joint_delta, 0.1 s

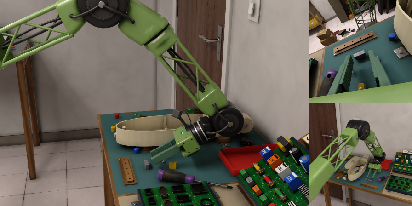R joints 12 61 79 -7 100 1, 783 -187 827, -87 8 -49, 14 99 -9, 37. Torso joints 593. Base. Camera 583 -1248 1414, 18 92 -36, 98 -19 0

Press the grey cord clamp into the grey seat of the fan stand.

R520457554567382638487 B500500500
